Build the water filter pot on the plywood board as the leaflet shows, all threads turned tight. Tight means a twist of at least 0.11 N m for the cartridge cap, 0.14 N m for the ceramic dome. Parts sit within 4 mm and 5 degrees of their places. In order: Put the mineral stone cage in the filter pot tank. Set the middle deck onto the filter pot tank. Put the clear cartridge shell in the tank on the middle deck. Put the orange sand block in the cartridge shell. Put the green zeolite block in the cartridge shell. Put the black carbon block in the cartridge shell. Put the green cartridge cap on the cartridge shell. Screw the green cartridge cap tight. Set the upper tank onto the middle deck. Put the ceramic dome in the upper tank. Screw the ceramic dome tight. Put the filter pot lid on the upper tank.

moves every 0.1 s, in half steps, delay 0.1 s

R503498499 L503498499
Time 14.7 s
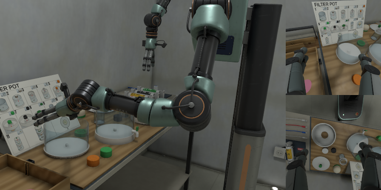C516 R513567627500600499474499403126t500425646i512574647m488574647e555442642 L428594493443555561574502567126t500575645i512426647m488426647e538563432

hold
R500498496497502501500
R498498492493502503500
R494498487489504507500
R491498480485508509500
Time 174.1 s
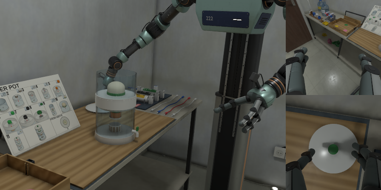C516 R443629686466593509526500597095t500443645i512555647m488555647e521521689 L570573453419555478475502597126t500575645i512426647m488426647e675541521

hold
R500514500t500509500i500495500m500495500
R500530500499500502500
R503538499t500506500i500495500m500495500
R503532499t500501500i500495500m500495500
R503522499i500495500m500495500
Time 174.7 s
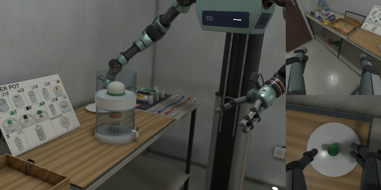C516 R442634686465593509526501597083t500451645i512551647m488551646e522526684 L570573453419555478475502597126t500575645i512426647m488426647e675541521

R503514499i500495500m500495500
R502506501t500502500i500495500m500495500
Rt500503500i500495500m500495500
R502498501t500504500i500495500m500495500
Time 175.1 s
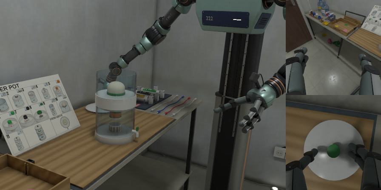C516 R442638685465593509526501597077t500451645i512545646m488545646e521529680 L570573453419555478475502597126t500575645i512426647m488426647e675541521

Rt500504500i500495500m500495500
Rt500504500i500495500m500495500
Rt500505500i500495500m500495500
Rt500505500i500495500m500495500
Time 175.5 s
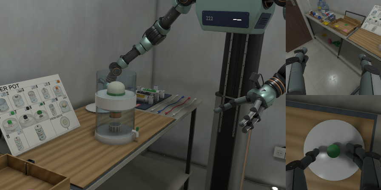C516 R442638685465593509526500597067t500456645i512540646m488540646e521529680 L570573453419555478475502597126t500575645i512426647m488426647e675541521

Rt500505500i500495500m500495500
Rt500505500i500495500m500495500
Rt500505500i500495500m500495500
Rt500505500i500495500m500495500
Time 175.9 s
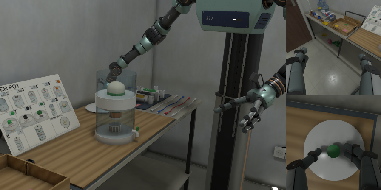C516 R442638685465593509526500597054t500462645i512533647m488533647e521529680 L570573453419555478475502597126t500575645i512426647m488426647e675541521

Rt500505500i500495500m500495500
Rt500505500i500495500m500495500
Rt500505500i500495500m500495500
Rt500505500i500495500m500495500
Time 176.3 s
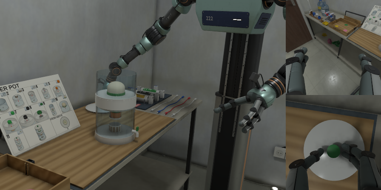C516 R442638685465593509526500597044t500468645i512528647m488528647e521529680 L570573453419555478475502597126t500575645i512426647m488426647e675541521

Rt500505500i500495500m500495500
Rt500505500i500495500m500495500
Rt500504500i500495500m500495500
Rt500504500i500495500m500495500
